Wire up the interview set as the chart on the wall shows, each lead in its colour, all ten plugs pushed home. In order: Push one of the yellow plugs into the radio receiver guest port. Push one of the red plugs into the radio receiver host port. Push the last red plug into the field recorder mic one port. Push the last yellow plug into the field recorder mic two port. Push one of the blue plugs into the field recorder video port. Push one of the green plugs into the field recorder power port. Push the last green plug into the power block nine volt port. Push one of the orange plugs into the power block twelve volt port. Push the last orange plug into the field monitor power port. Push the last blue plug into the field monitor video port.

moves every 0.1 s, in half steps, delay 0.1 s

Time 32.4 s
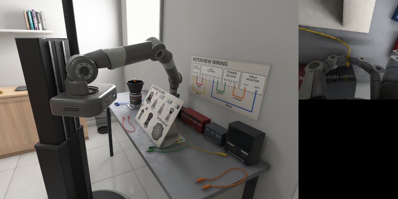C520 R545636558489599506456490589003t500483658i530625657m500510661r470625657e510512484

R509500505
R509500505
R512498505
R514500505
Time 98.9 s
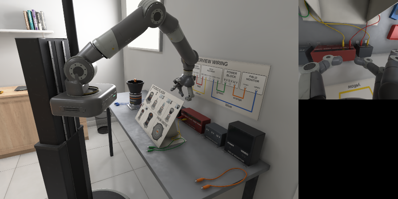C520 R562588521500599516463486592030t500472658i530624658m500526660r470625657e502469451

R458396481475516501500
R465406485480512501500
R475418489486508504500
R487436491492506503500
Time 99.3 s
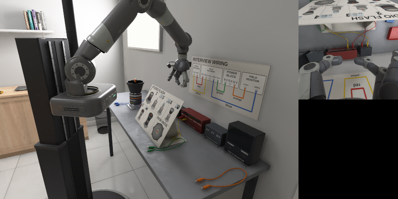C520 R555567518501600502472498596030t500472658i530625657m500526660r470625657e489457453

R496454496
R499476499
R500492500
R500500500
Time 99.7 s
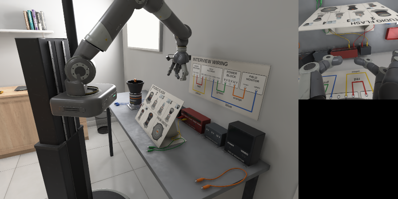C520 R554561517500600501473499596030t500472658i530625657m500526660r470625657e487455453

R500500500499500501500
hold
hold
hold
B500500504
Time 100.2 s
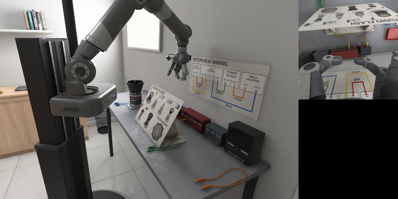C520 R554561517500600500473500596030t500472658i530625657m500526660r470625657e487456453

B501500511
B502500520
B503500527
R499500501 B503500534
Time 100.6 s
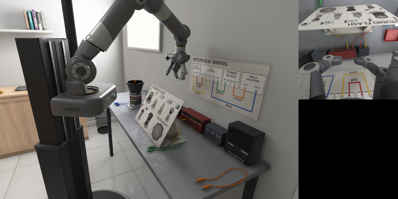C520 R551561523500600500469500595030t500472658i530625657m500526660r470625657e487456457

B504500542
R497500503 B505500549
B505500554
B506500560
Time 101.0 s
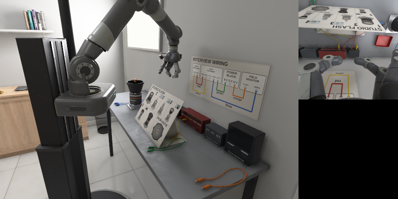C520 R539561541500600500456500590030t500472658i530625657m500526660r470625657e485456467

B507500565
B507500570
B507501574
R497500500 B507501576
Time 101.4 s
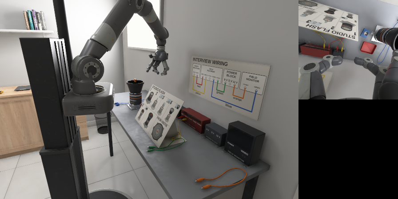C520 R518561564500600500439500579030t500472658i530625657m500526660r470625657e479456482

B507501578
B508501579
B508501580
B508501581
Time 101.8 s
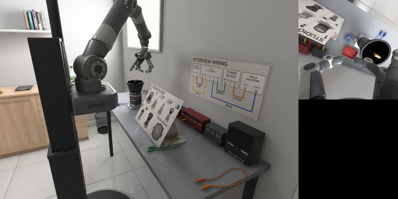C520 R486561585500600500421500562030t500472658i530625657m500526660r470625657e469456496

B508501580
B507501578
B507501575
B507501573
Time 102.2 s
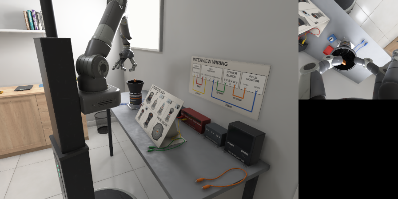C520 R450561598500600500408500540030t500472658i530625657m500526660r470625657e456456507

B507501569
B506501564
B505501559
R501498499 B505501553
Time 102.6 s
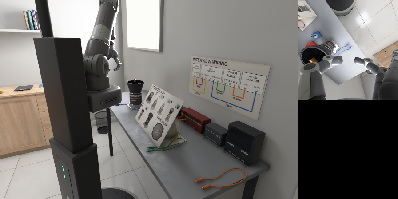C520 R418561601500600500402500520030t500472658i530625657m500526660r470625657e443456513

B505501547
R503500500 B504501540
B503500533
B502500526
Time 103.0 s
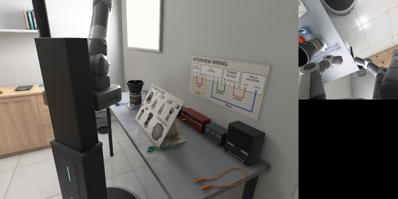C520 R398561600500600500400500507030t500472658i530625657m500526660r470625657e435456516

R503500500 B501500518
B501500511
hold
hold
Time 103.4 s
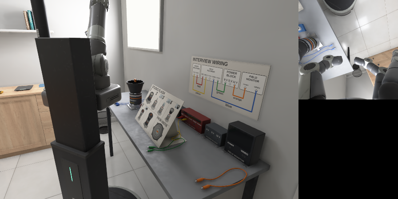C520 R390561599500600500400500502030t500472658i530625657m500526660r470625657e432456517

hold
hold
R501496501500510500500
R504492504500520500500
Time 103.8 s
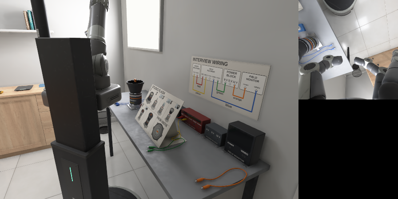C520 R390561599500600500400500503030t500472658i530625657m500526660r470625657e432456517

R507500507500532500500
R509512508501544501500
R512522511501552501500
R513528512503558500500
